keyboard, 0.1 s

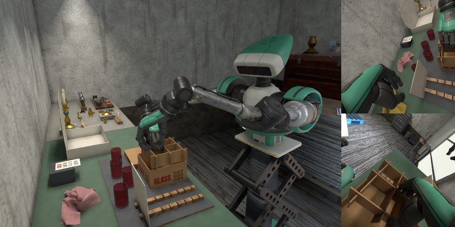R -78 465 1005, 0 100 0, 48 -1 -88, 67, tips 15 6 124, 21 88 125, 4 87 125, -12 86 122, -28 84 109. L -61 319 686, 0 100 0, 94 0 -35, 15, tips 15 -32 124, 22 -62 126, 4 -62 125, -13 -62 121, -28 -64 109. Base. Camera 651, -1 29 96, 100 2 0

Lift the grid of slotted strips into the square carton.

R> a4 f1 w9 x15
